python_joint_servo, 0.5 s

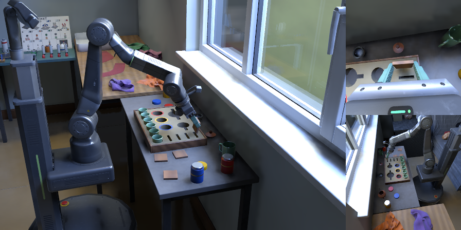R joints 17 22 93 20 39 -26, 549 -160 845, 50 7 -86, -3 -99 -10, 55. Torso joints 253. Base. Camera 4 -1598 1584, 26 87 -42, 96 -29 0
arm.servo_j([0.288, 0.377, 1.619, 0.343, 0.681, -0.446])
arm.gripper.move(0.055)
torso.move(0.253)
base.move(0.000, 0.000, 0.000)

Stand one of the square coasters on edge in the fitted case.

arm.servo_j([0.287, 0.384, 1.622, 0.342, 0.668, -0.449])
arm.gripper.move(0.045)
